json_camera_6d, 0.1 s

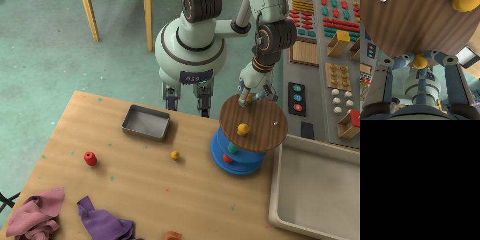R 217 -73 863, -6 52 85, -98 -21 6, 26, tips 0 -21 146, 21 4 146, -13 15 145. Base. Camera 962, 6 -52 -85
{"arm": {"position": [0.217, -0.073, 0.863], "rotation": [-0.210, 0.829, -0.518, -0.976, -0.209, 0.062], "gripper": 0.026, "thumb": [0.000, -0.021, 0.146], "index": [0.021, 0.004, 0.146], "middle": [-0.013, 0.015, 0.145]}, "base": [0.000, 0.000, 0.000]}

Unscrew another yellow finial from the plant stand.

{"arm": {"position": [0.219, -0.073, 0.861], "rotation": [-0.011, 0.854, -0.520, -0.998, -0.040, -0.043], "gripper": 0.011, "thumb": [-0.001, -0.008, 0.140], "index": [0.001, -0.002, 0.136], "middle": [-0.006, 0.000, 0.139]}, "base": [0.000, 0.000, 0.000]}
